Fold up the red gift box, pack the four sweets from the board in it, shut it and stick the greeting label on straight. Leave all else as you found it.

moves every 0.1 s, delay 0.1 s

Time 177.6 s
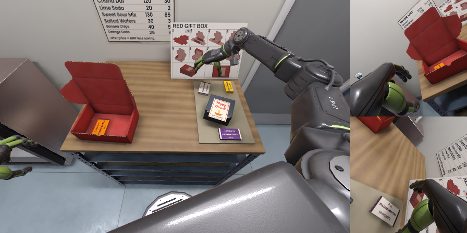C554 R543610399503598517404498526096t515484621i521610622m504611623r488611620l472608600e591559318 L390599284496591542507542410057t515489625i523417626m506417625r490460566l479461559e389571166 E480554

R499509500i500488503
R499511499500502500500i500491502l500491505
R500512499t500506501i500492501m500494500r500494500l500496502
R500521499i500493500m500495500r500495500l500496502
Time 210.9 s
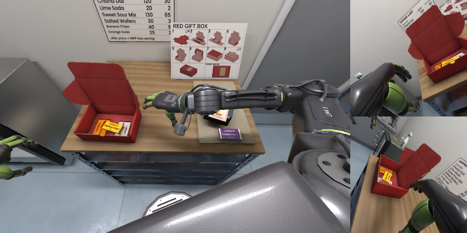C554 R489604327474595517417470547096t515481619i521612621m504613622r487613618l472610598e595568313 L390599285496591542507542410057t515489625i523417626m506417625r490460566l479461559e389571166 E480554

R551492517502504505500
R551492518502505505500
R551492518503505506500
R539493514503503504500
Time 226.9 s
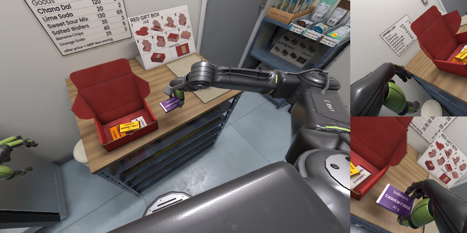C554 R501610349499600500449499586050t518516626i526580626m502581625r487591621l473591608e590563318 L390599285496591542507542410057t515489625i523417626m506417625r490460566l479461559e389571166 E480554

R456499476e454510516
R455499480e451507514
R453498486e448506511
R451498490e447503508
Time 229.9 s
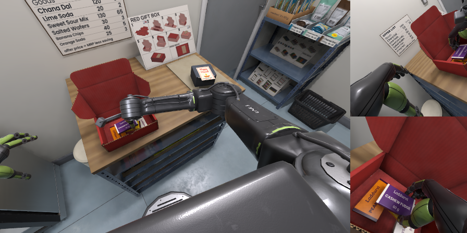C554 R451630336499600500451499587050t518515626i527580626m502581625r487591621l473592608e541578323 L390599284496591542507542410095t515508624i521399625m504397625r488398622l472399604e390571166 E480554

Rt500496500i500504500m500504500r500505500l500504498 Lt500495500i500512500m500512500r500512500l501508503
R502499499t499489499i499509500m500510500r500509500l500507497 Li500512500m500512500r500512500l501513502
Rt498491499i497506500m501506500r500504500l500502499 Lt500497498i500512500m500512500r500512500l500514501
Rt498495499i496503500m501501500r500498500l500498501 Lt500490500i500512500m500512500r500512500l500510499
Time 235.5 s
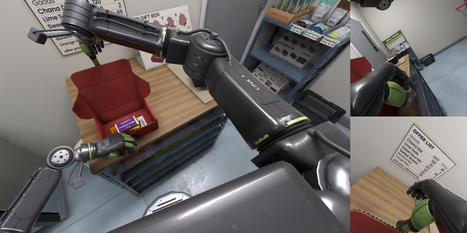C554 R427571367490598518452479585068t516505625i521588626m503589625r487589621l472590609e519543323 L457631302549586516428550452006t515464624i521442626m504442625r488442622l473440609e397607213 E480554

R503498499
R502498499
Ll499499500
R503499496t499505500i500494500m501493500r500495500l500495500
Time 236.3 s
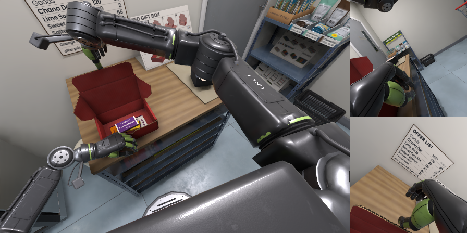C554 R433571359489598518452479585050t515514625i521579626m504581625r487583621l473584609e524544325 L457631302549586516428550452006t515464624i521442626m504442625r488442622l473440609e397607213 E480554

R518506471t500504499i500496499m500497500e515503505
R517511473498500499500t501511498i499493499m500496499
R513519478493500496500t501516497i499492499m500494499
R510524485491500494500t500495500i500504500m500501500
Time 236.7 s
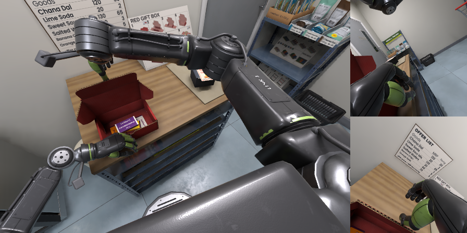C554 R440575347490598516451481585036t516524623i521573625m504577625r487579621l473581609e532546328 L457631302549586516428550452006t515464624i521442626m504442625r488442622l473440609e397607213 E480554

R505515492494500496500t499486502m500502501
R502505497t499482503 Ll498500501
Rt499486501
Rt500488500 Ll497500500
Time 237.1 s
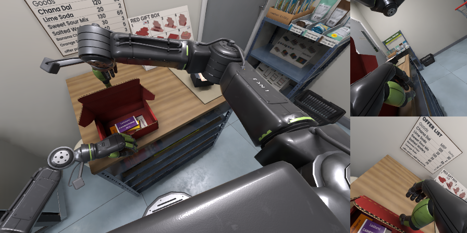C554 R441580344495600508451490586045t515518625i521578625m504578625r488579621l473581609e531549327 L457631302549586516428550452006t515464624i521442626m504442625r488442622l474440610e397607213 E480554

Rt500490500 Ll496501500
hold
Rt500493500
L499499501l495500500
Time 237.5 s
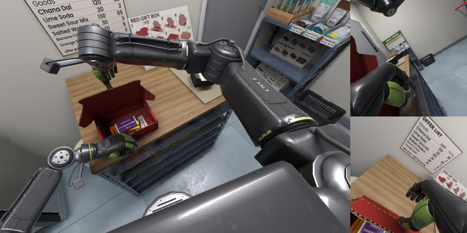C554 R441580344495600508451490586050t515513625i521578625m504578625r487579621l473581609e531549327 L457631302549586516428550452006t515464624i521442626m504442625r488442622l474440610e397607213 E480554

hold
R504492497502499501500t500495500
R506484493504499502500
R508485489503500502500t500496500
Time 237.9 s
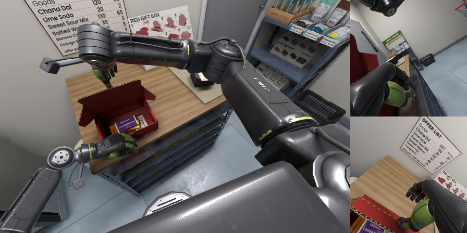C554 R442579344494599510450489586051t515512625i521578625m504578625r487579621l473581609e532549328 L457631302549586516428550452006t515464624i521442626m504442625r488442622l472440610e397607213 E480554

R510492486t500498500 Ll497501499
R509504487498500500500t500499500
R508514489497500498500e504504501
R505514493497500498500t500499500
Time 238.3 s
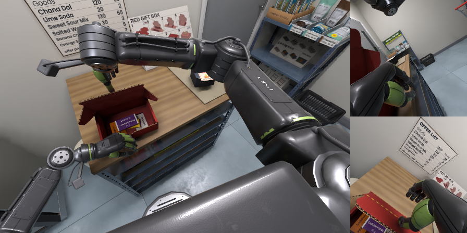C554 R445577338493599510450488586048t515515624i521578625m504578625r487579621l473581609e534548328 L457631302549586516428550452006t515464624i521442626m504442625r488442622l471442608e397607213 E480554

hold
Rt500493500
hold
Rt500491501
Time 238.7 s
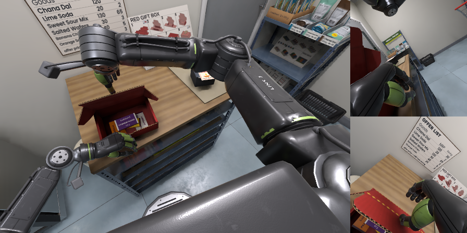C554 R446578338495600508450490586044t515519624i521578625m504578625r487579621l473581609e535547329 L457630302549586516428550452006t515464624i521442626m504442625r488442622l473442608e397607213 E480554

R501502501t500491501 Ll496499501
R499501505t500490501
R498500508 Ll496499501
R498499508
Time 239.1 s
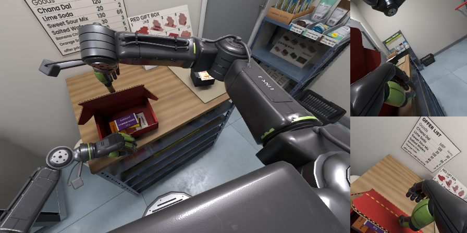C554 R445578339495600508450491586047t516516624i521578625m504578625r487579621l473581609e534547328 L457630302549586516428550452006t515464624i521442626m504442625r488442622l472441609e397607213 E480554

R498499508 Ll496499500
R498498508t498494500 Ll496500500
R498498508 Ll496500500
R498498508t498497500
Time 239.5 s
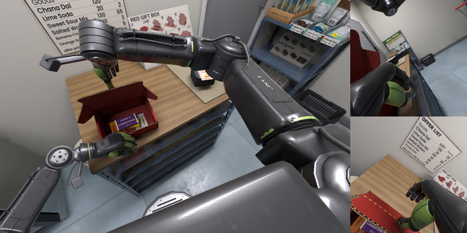C554 R444578343495600508450491586051t516512625i521578625m504578625r487579621l473581609e534547328 L457630302549586516428550452006t515464624i521442626m504442625r488442622l469440609e397607213 E480554

R497497509 Ll497501500
R496496510t498499500
R495493513t499500500 Ll499501500
R493489516t500501500 Ll503500500
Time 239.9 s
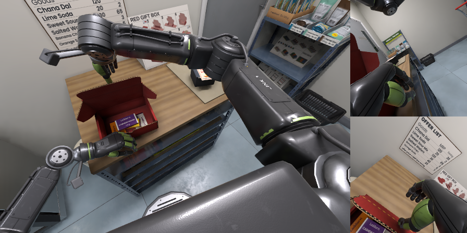C554 R442577347495600508450491586052t514511625i521578625m504578625r487579621l473581609e532547328 L457630302549586516428550452006t515464624i521442626m504442625r488442622l466441610e397607213 E480554

R492487518t500501500 Ll505499500
R493488518t501501499 Ll505499500
R496492511t501502499
hold
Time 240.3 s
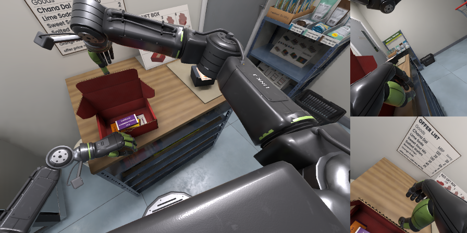C554 R438572355495600508450491586049t514514624i521578625m504578625r487579621l473581609e528544326 L457630302549586516428550452006t515464624i521442626m504442625r488442622l472440610e397607213 E480554

hold
hold
Rt500500501
hold
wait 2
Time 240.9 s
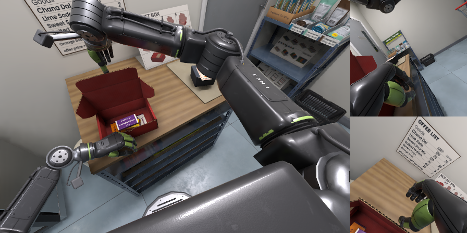C554 R438572356495600508450490586048t515515625i521578625m504578625r487579621l473581609e528544326 L457630302549586516428550452006t515464624i521442626m504442625r488442622l472440610e397607213 E480554

hold
L493480494t500510500i500490499m500490500r500492500l499490500
R501498498 L484462489501500501500t500520500i500480500m500481500r500485500l499483500
R498497497501501500500 L481466494502500506500l500486500
R496497496 L482479502504500511500m500490500r500490500l501489499
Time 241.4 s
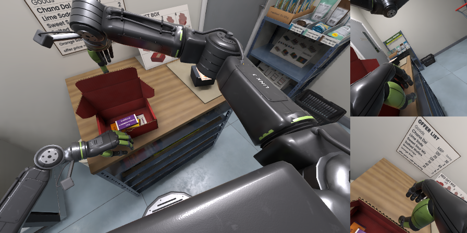C554 R438572355495600508450490586048t515515625i521578625m504578625r487579621l473581609e528544326 L453622299548586517428550452025t515473624i521433625m504433625r488435622l471431610e393603211 E480554

R495497497501502501500 L481487509505500514500t500504500r500492500
R494496497501502501500 L480492512506499516500
R494496497501502501500 L481493513507499517500m500499500
R494496496501502501500 L481493513507500517500
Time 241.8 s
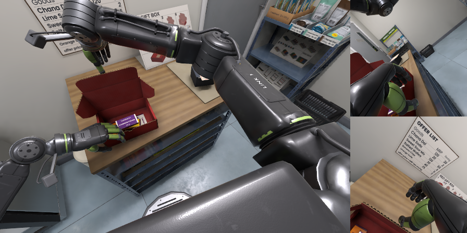C554 R435571355495599510452489587048t515515625i521578625m504578625r487579621l473581609e525543325 L444616303530592523419538455046t515484624i521423626m504423625r488423622l472420609e387597214 E480554

R494496495501502500500 L481494513506500517500
R493496496501503500500 L481495513506499517500
R493496496501503501500 L481495512506499516500
R495496496501502501500e492494497 L482498512506500515500
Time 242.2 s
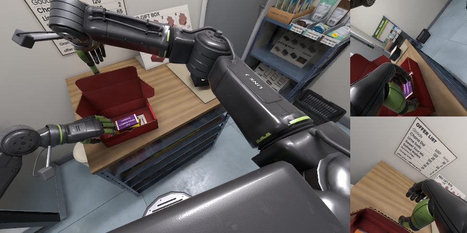C554 R431570353494599511456488589048t515515625i521578625m504578625r487579621l473581609e520542323 L434614309505594533412520457047t515484624i521423626m504422625r488422622l472420609e384592218 E480554

R497497497e494492497 L485511514505500512500
R499497498e497493498 L490524515503500507500
L496528508501500503500
L499521503
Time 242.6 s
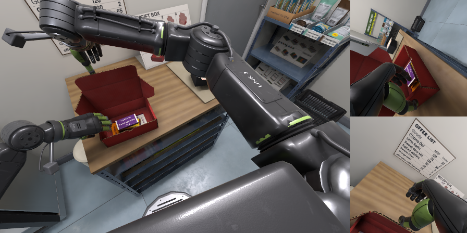C554 R429569352494599512457487589048t515515625i521578625m504578625r487579621l473581609e519539322 L426619316489592539410508457047t515484624i521423626m504422625r488422622l472420609e384592221 E480554

L501514499
R501499499501501500500
hold
hold
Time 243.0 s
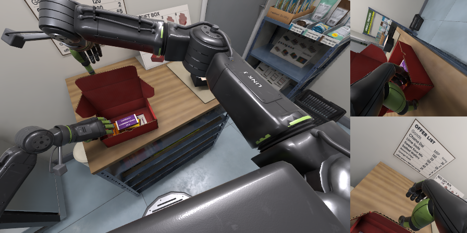C554 R429569352494599513458486590048t515515625i521578625m504578625r487579621l473581609e518539322 L425626317489591539410507457047t515484624i521423626m504422625r488422622l472420609e386595220 E480554

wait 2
Lt500495500i500505500m500505500r500505500l500506500
hold
Lt500495500i500506500m500505500r500505500l500506500
Lt500496500i500506500m500505500r500506500l500506500
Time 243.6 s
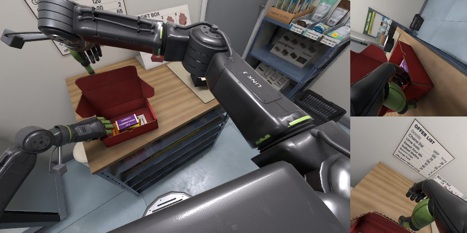C554 R429569352494599513458486590048t515515625i521578625m504578625r487579621l473581609e518539322 L425625317489591539410507457040t515481624i521426626m504426625r488425622l472425609e386594220 E480554

Lt500496500i500506500m500504500r500506500l500506500
Lt500496500i500506500m500504500r500506500l500505500
Lt500496500i500506500m500505500r500506500l500505500
Lt500496500i500506500r500506500l500505500
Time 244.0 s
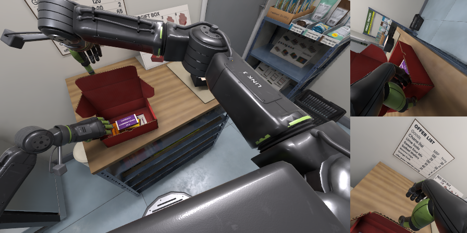C554 R429569352494599513458486590048t515515625i521578625m504578625r487579621l473581609e518539322 L425625317489591539410507457029t515476624i521434626m504431625r488432622l472432609e386594220 E480554

Lt500496500i500506500m500505500r500506500l500505500
Lt500495500i500506500m500505500r500506500l500504500
Lt500495500i500506500m500505500r500506500l500504500
Lt500495500i500507500m500505500r500506500l500504500
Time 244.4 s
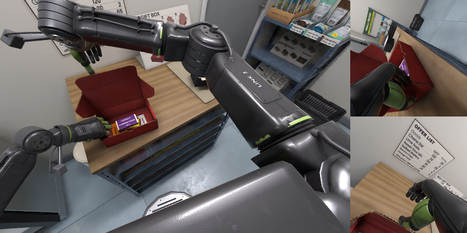C554 R429569352494599513458486590048t515515625i521578625m504578625r487579621l473581609e518539322 L425625317489591539410507457017t515471624i521441626m504437625r488440622l472438609e386594220 E480554

Lt500495500i500507499m500505500r500506500l500504500
Lt500500499i500505499m500505500r500505499l500504500
L502500500t500501499i500502499m500505500r500501499l500504500
Lm500505500l500504500
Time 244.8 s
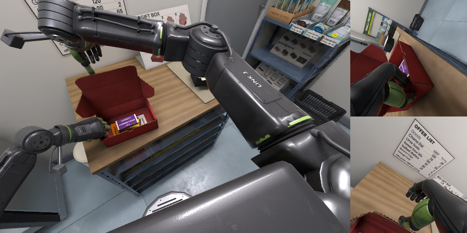C554 R429569352494599513458486590048t515515625i521578625m504578625r487579621l473581609e518539322 L425625317489591539410507457009t515469625i521447626m504444625r488446622l472443609e386594220 E480554

Lt500498500m499500500r500501500l500505500
Lt501485496i499508497m500502498r500501499l500505500
L501500499t503472490i499514494m500505496r500503499
Lt504465484i498519491m501508495r501505498
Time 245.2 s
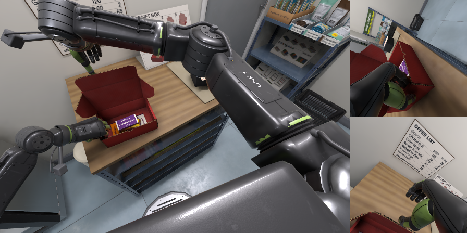C554 R429569352494599513458486590048t515515625i521578625m504578625r487579621l473581609e518539322 L425626317488591539410507457007t515469624i521448625m504446625r488446622l472448609e386595220 E480554

L501499499t504467485
Lt504467485i497520491m501508496l500501500
hold
R505501495 L502500499
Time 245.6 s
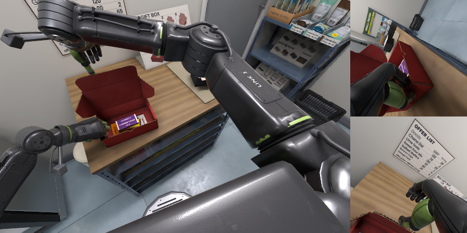C554 R429569352494599513458486590048t515515625i521578625m504578625r487579621l473581609e518539322 L425626317489591539410507458004t515466624i521448626m505447624r488446622l472451609e386595220 E480554

R510504486500499500500 L501502499r500506497
R513506480
R513507479 L501503500
R511508479499500500500
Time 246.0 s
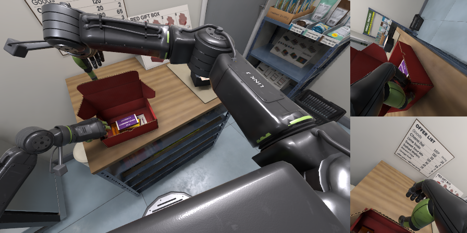C554 R432571346494599513457486589047t515516625i521578625m504578625r487579621l473581609e521540324 L425626317489591540410507458004t514466624i520448626m505447624r487447621l473451609e385595220 E480554

R510510480t500499499
R509514483498500499500e505505502
R508519486496500498500t501496500
R506517489496500498500t501493501
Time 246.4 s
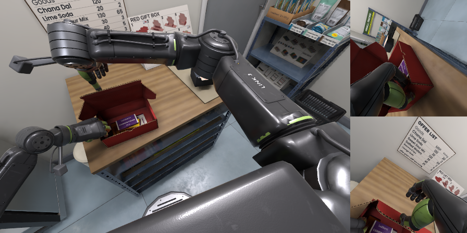C554 R436576338494599511457488590042t515521623i521578625m504578625r487579621l473581609e524543325 L425626317489591540410507458004t514466624i520448626m505447624r487447621l473451609e385595220 E480554

Rt501491501
R501504498t500490501
Rt500489501
Rt500489501
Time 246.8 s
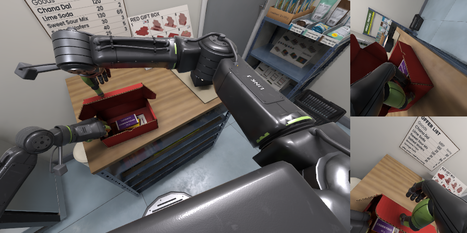C554 R437579337496600508458491590043t515520623i521578625m504578625r487579621l473581609e524545326 L425626317489591540410507458004t514467624i520449626m505447624r487447621l473451609e385595220 E480554

R501502498t500488501 Lt505467485i499520490m500507497
hold
Rt500488501
hold
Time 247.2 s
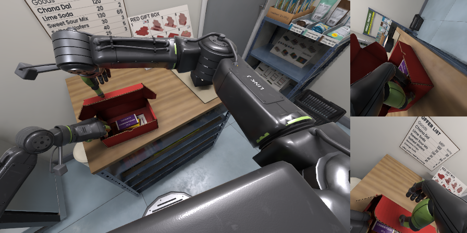C554 R437579337496600508458491590046t515517624i521578625m504578625r487579621l473581609e524545326 L425626317489591540410507458004t515467624i521449626m504447624r487447621l473451609e385595220 E480554

Rt501489501
hold
hold
hold
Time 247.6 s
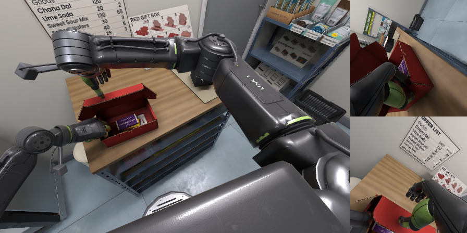C554 R437579337496600508458491590048t515515625i521578625m504578625r487579621l473581609e524545326 L425626317489591540410507458004t515467624i521449626m504447624r487447621l473451609e385595220 E480554

R501512498496499498500t500491500
R501521498493499497500
R500524501495500497500
R499523504t500493500
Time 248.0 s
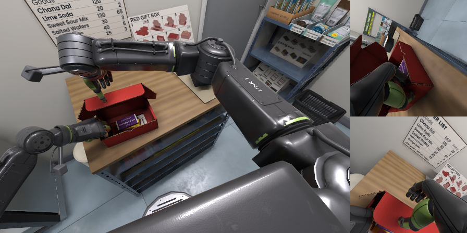C554 R437584336498600502457498590051t515512625i521578625m504578625r487579621l473581609e524547325 L425626317489591540410507458004t515467624i521449626m504447624r487447621l473451609e385595220 E480554

R499522504t500497500
R499519503t500500499
R500518502t500503500
R501515501t500504500
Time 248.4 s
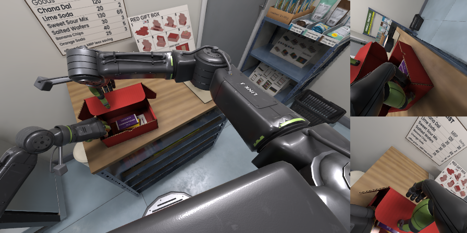C554 R436593338500600501457499590056t515507624i521578625m504578625r487579621l473581609e523552325 L425626317489591540410507458004t515467624i521449626m504447624r487447621l473451609e385595221 E480554

R501510501t500506500
Rt501507500
Rt501507500i500496500m500497499r500494500l500494500
hold
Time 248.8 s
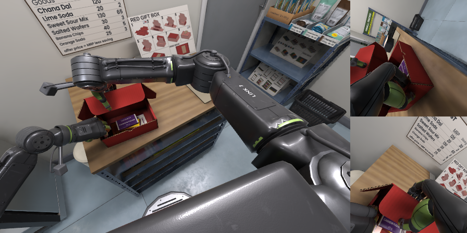C554 R436596338499600501457499590053t515511624i521579625m504578625r487579621l473581609e523554325 L425626317489591540410507458004t515467624i521449626m504447624r487447621l473451609e385595221 E480554

Rt501507500i500495500m500495499r500494500l500494500
Rr500499500
Rt501508500
Rl500499500
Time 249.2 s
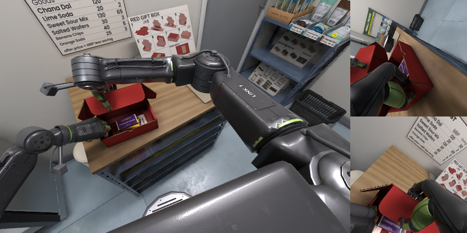C554 R436596338499600501457498590050t515511625i521576625m504576625r487575622l473574609e524554325 L425626317489591540410507458004t515467624i521449626m504447624r487447621l473451609e385595221 E480554

Lt505471488i498517492m500505498
R501493501t500507499i500496500m500497500 L500501499t502487496i499507497m500502499r501502499
R501484502e500488501 L500499498t500501500i499499500m500499500r500499500l500499500
R501477503t500505500l500498500 L500495497501499498500t500503500i499498500m500497500r500497500l500497500
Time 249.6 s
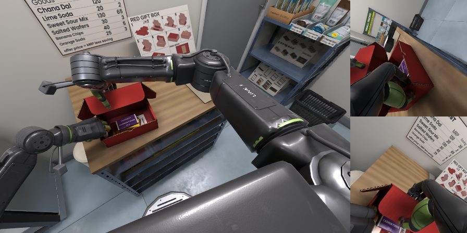C554 R436594338499600501457499590047t515514624i521576625m504576625r487575622l473573609e523553325 L425626317489591540410507458005t515467624i522448626m504446625r487446621l473451609e385595220 E480554

R501474503t500502500 L500490496502499496500t500505500i500495500m500496500r500496500l499495500
R502470504t500501500i500499500 L501485494504500491500t500513500i500483500m500484501r500484501l499480501
R505467506t500502500i500498500m500497500l500498500 L501482491506500487500t500518500i500472498m500481500r500480500l499474501
R512471511500498503500i500503500m500504500r500504500l500510500 L497481491505498486500t500512500i500480499m500486500r501486500
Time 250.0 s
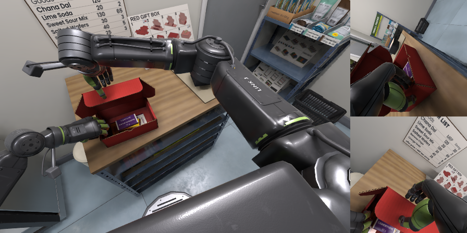C554 R436582340499600501457499590043t515516624i521574625m504574625r487575622l472571609e523546325 L425621315498590543411518458026t515477624i521436626m504435626r487435622l471437610e384593217 E480554

R520477516500496506500t500499500i500505500m500505500l500510500 L491483493502496486500t500505500i500491499m500491499r501491499l501489499
R531485521499494509500e542504512 L484487495499493486500m500495500l501495499
R494507492500502497500 L507504502500502506500i500501500e501502507
Ll500498500
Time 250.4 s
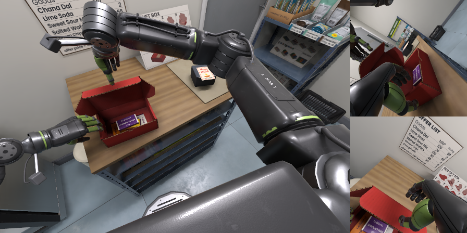C554 R445575347492600501454496588047t515516624i521578625m504578625r487579622l472580609e535545328 L421616313510588546419534453048t515485624i521421625m504423625r488422621l472420609e383592209 E480554

L505504500
hold
hold
R500502498 L507501501500501502500
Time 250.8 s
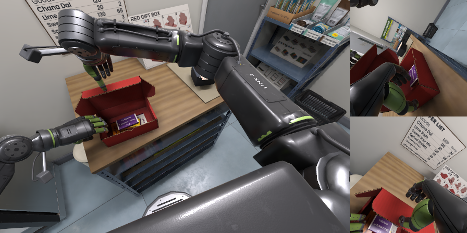C554 R439576342498600501456498590048t515515624i521578625m504578625r487579622l472581609e527544326 L425617314505588546414527457048t515485624i521422625m504422625r488422621l472419609e384592212 E480554

R497503497 L507502502
R505495503500499502500 L499496498500498496500
R518487513499497505500 L489489494500495490500
R532487520499494509500 L482487493498493488500
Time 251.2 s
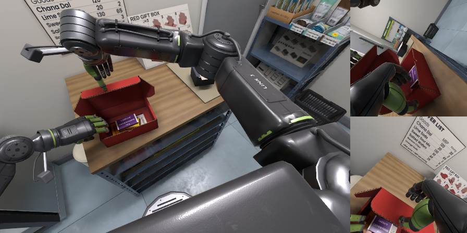C554 R439576343496600501455497589048t515515624i521578625m504578625r487579622l472581609e527544326 L425616313507588546415530456048t515485624i521422625m504422625r488422621l472419609e384592211 E480554

R542493525499492512500e560513511 L477489494495492487500
R545497527498492514500e563517505 L475491495494491487500
R544497527498492514500e560521499 L474491495494490487500
R541497527499491514500e556519494 L472490496494490487500
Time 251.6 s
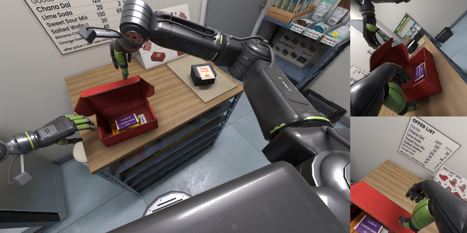C554 R456573354477597498446490584048t515515624i521578625m504578625r487579622l472581609e550550330 L414612311520589542429542443048t515485624i521422625m504422625r488422621l472419609e381590206 E480554

R539502525498491513500e549519491 L474493497493490487500
R531503521498492512500 L479489504494490487500
R523508517498493511500 L485488511494490488500
R515513514499494510500 L490488517494491488500
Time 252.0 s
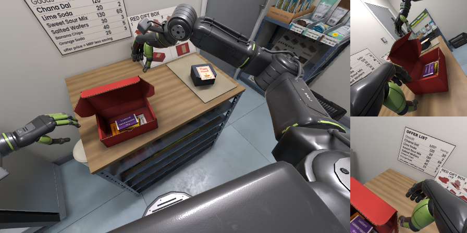C554 R470574364460591491438480576048t515515624i521578625m504578625r487579622l472581609e572557326 L404608311532587538449549430048t515485624i521422625m504422625r488422621l472419609e380587204 E480554

R511516512499495509500 L493488520494491488500
R509517511499495508500 L494488521494491488500
R508518510499494509500 L494487521495490487500
R508517509499494509500 L494487521495490487500
